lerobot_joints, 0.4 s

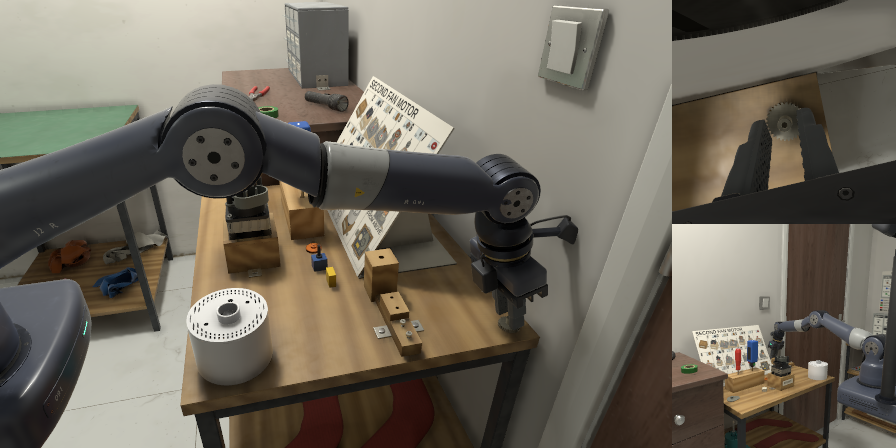R joints 4 80 19 2 66 -7, 799 -42 26, 27 1 -96, 5 -100 0, 23. Torso joints 476. Base. Camera 435 -463 468, 20 85 -50, 97 -23 -1
{"j1.pos": 3.8, "j2.pos": 79.8, "j3.pos": 19.3, "j4.pos": 2.1, "j5.pos": 65.5, "j6.pos": -7.1, "grip.pos": 21, "t1.pos": 476.2, "forward.pos": 0.0, "left.pos": 0.0, "turn_left.pos": 0.0}

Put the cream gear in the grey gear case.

{"j1.pos": 4.0, "j2.pos": 79.9, "j3.pos": 19.3, "j4.pos": 2.6, "j5.pos": 65.3, "j6.pos": -7.4, "grip.pos": 0, "t1.pos": 476.2, "forward.pos": 0.0, "left.pos": 0.2, "turn_left.pos": 0.0}
